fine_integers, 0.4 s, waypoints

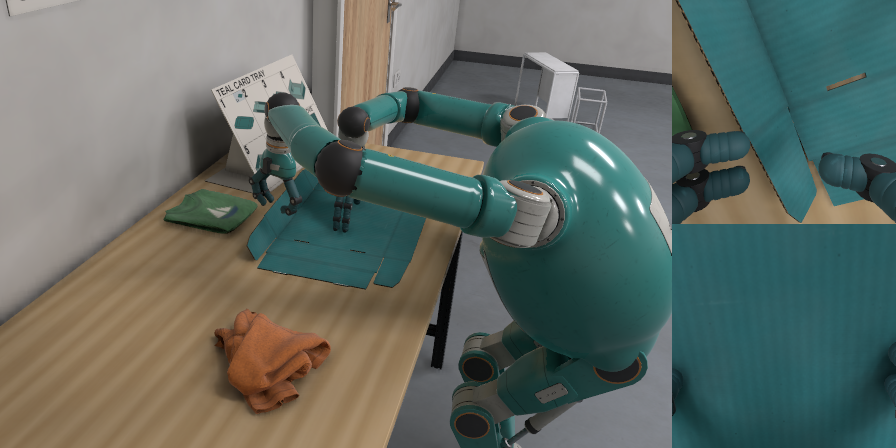R 478 -56 816, 0 0 -100, 0 100 0, 126, tips 0 -75 146, 12 74 147, -12 74 147. L 609 110 884, 9 0 -100, -91 41 -8, 38, tips 0 28 129, 12 -27 131, -12 -27 131. Base. Camera 134 1285 1548, 24 -84 -48, -96 -29 3
47841,-5567,81624,-44,-31410,-34,12610,0,-7497,14553,1152,7401,14655,-1151,7397,14662,60920,10958,88449,-16682,25763,-723,3844,0,2844,12945,1152,-2698,13070,-1152,-2722,13089,0,0,0

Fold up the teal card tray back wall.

47869,-5689,80607,-109,-31336,193,11678,0,-6886,14779,1152,6799,14855,-1151,6879,14864,62709,9900,86775,-19049,24605,-361,3826,0,2856,12942,1152,-2678,13090,-1152,-2732,13080,3,-6,0
